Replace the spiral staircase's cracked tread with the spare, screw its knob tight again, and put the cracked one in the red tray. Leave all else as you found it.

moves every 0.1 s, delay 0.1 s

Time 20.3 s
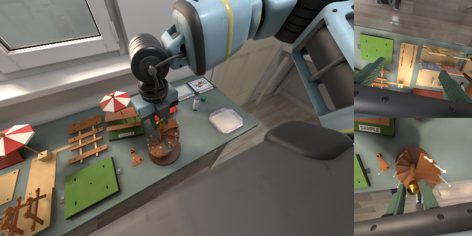C551 R486584308500600500588500547030e559511323 L389561233500600500410500456110e380507157 E474551

R500500500500555500500
R500500500500555500500
R500500500500556500500e496486493
R500500500500554500500
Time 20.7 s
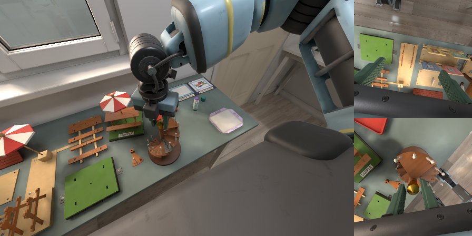C551 R486584308500600500594500466030e558506321 L389561233500600500410500456110e380507157 E474551

R500499500500544500500
R500500500500532500500
R500500500500517500500
hold
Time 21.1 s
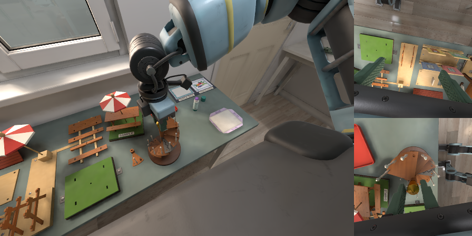C551 R486584308500600500554500416030e556501318 L389561233500600500410500456110e380507157 E474551

R500500500
R500500500500500500482
hold
hold
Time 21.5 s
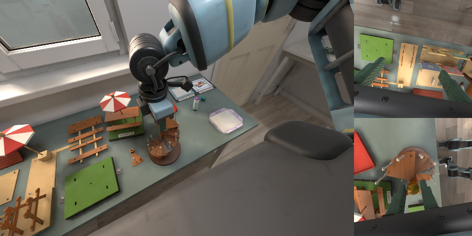C551 R486584308500600500549500413022e556501318 L389561233500600500410500456110e380507157 E474551

R500500500
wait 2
R500502500500492500500
R500503500500481500500
R500503500500465500500
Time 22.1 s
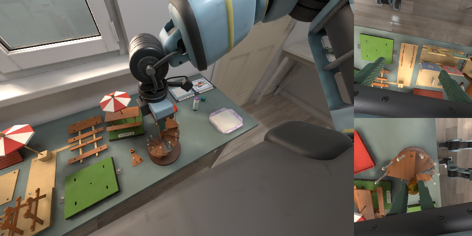C551 R486584308500600500553500415021e556501318 L389561233500600500410500456110e380507157 E474551

R500503500500452500500e502511506
R500503500500446500500
R500503500500444500500
R500503500500443500500e502514506
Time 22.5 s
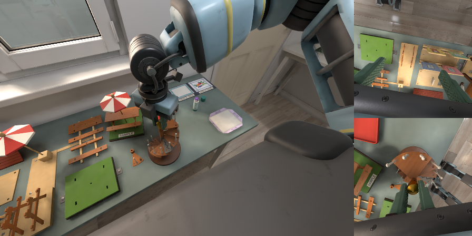C551 R485585308500600500593500463021e557506321 L389562234500600500410500456110e380508157 E474551

R500503500500444500500
R500503500500445500500
R500503500500444499500e501509504
R500503500500443499500
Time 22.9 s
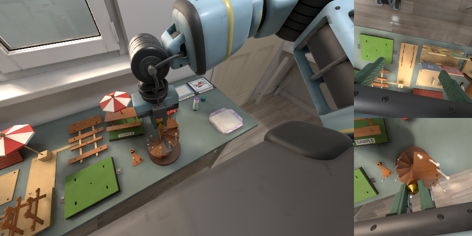C551 R485584308499600500590500544021e559511323 L389561234500600500410500456110e380507157 E474551

R500503500500443500500
R500503500500444500500
R500503500500445500500e500509503
R500503500500444500500
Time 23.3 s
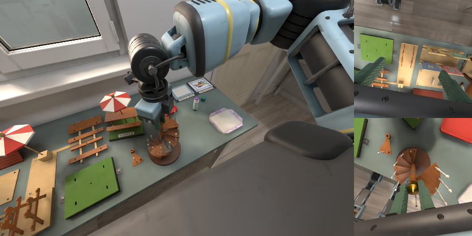C551 R485584308500600500528500596021e559515325 L389561234500600500410500456110e380507157 E474551

R500503500500444500500
R500503500500444500500e499508502
R500503500500443500500
R500503500500444500500
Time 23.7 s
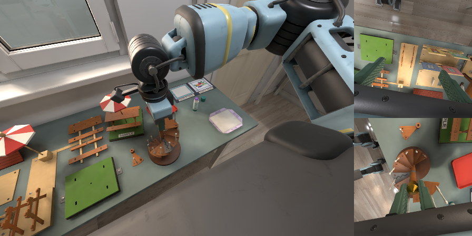C551 R485584308500600500447500585021e559519326 L389562234500600500410500456110e380508157 E474551

R500503500500444500500
R500503500500444500500e500508502
R500503500500444500500
R500503500500444500500e500505501
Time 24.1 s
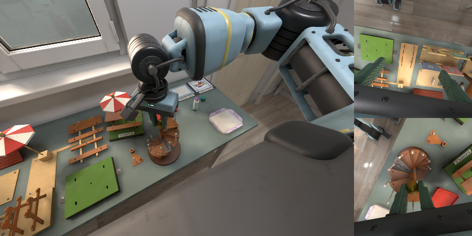C551 R485584308500600500402500519021e559522327 L389562234500600500410500456110e380508157 E474551

R500503500500444500500
R500503500500443500500
R500503500500443500500
R500503500500444500500e500505501
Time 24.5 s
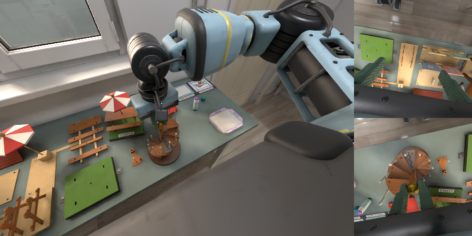C551 R486584308500600500420500440021e560525327 L389561233500600500410500456110e380507157 E474551

R500503500500447500500
R500503500500455500500
R500503500500467500510
R500503500500482500509
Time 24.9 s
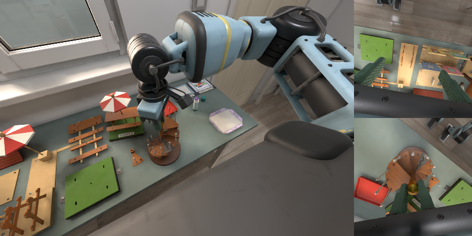C551 R485584308500600500483500401021e559527328 L389561234500600500410500456110e380507157 E474551

hold
hold
R500499500500501500500
R500498500500508500500
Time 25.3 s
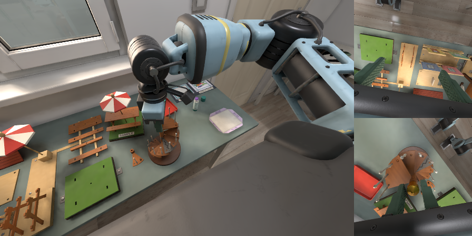C551 R485585308500600500499500400030e559528328 L389561234500600500410500456110e380507157 E474551

R500497500500518500500
R500498500500534500500e501493499
R500499500500548500500
R500500500500554500500
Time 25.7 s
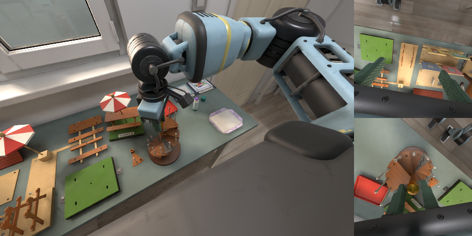C551 R486584308500600500471500404030e560527328 L389561234500600500410500456110e380507157 E474551

R500501500500555500500e501494500
R500500500500555500500
R500500500500555500500e500491498
R500500500500555500500
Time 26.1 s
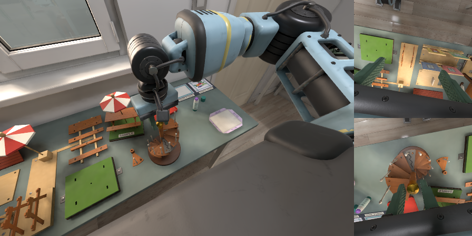C551 R485584308500600500410500456030e559525327 L389562234500600500410500456110e380508157 E474551

R500499500500556501500
R500501500500556500500e500492498
R500500500500556500500
R500499500500555500500
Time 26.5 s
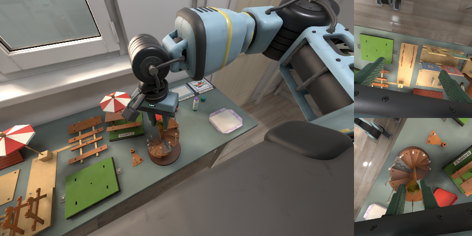C551 R486584308500600500407500537030e560521326 L389562234500600500410500456110e380508157 E474551

R500499500500555500500e501492498
R500501500500556500500
R500501500500556500500e499490497
R500500500500555500500
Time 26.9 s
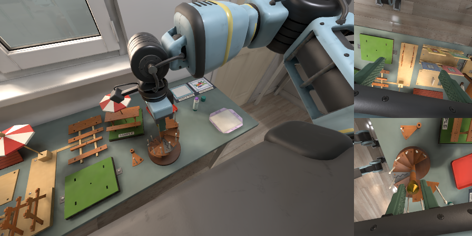C551 R486584308500600500465500594030e559517325 L389561233500600500410500456110e380507157 E474551

R500500500500556500500
R500500500500556500500e499489496
R500500500500556500500
R500500500500556500500
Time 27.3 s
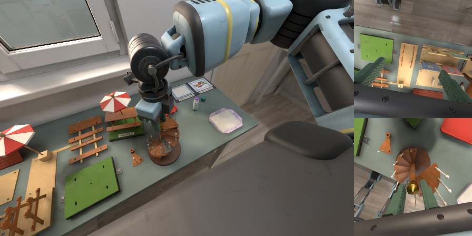C551 R486584308500600500545500589030e559513324 L389561234500600500410500456110e380507157 E474551

R500500500500555500500
R500500500500555500500e499487495
R500500500500555500500
R500499500500556500500
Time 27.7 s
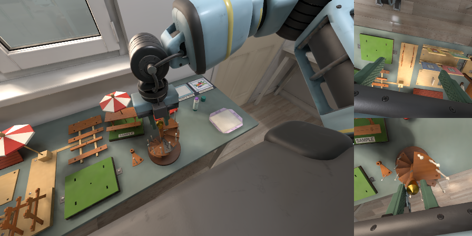C551 R486584308500600499596500527030e558509322 L389561234500600500410500456110e380507157 E474551

R500500500500556500500
R500500500500555500500e496486493
R500500500500553500500
R500500500500544500500
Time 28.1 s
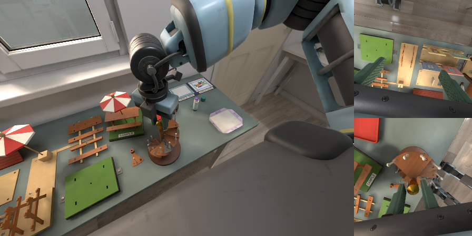C551 R486584308500600500585500447030e557504320 L389561234500600500410500456110e380507157 E474551

R500500500500532500500
R500500500500517500500
hold
hold
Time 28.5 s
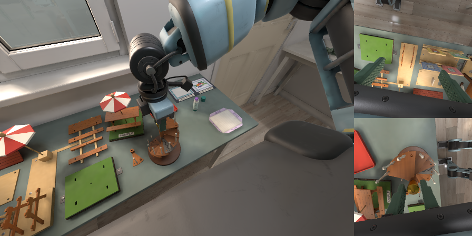C551 R485584308500600500550500413030e556500318 L389562234500600500410500456110e380508157 E474551

R500500500500500500482
hold
hold
hold
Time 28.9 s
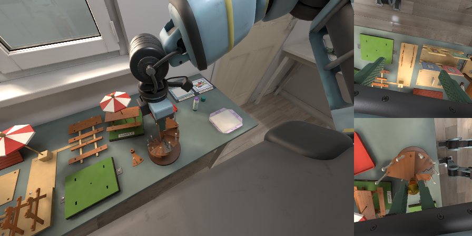C551 R486584308500600500549500413022e556500318 L389562234500600500410500456110e380508157 E474551

hold
hold
R500502500500492500500
R500503500500481500500
R500503500500465500500
